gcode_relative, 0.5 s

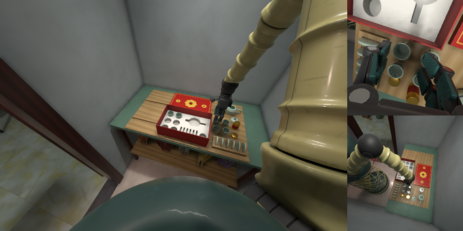R 574 -446 158, -14 9 -99, 84 -52 -16, 59. Base. Head -14 47. Camera 127 -21 733, 67 -17 -73, -25 -97 0

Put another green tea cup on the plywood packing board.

G91 G1 X59.8 Y99.0 Z17.1 A-4.7 B-7.8 C0.3 S58.6
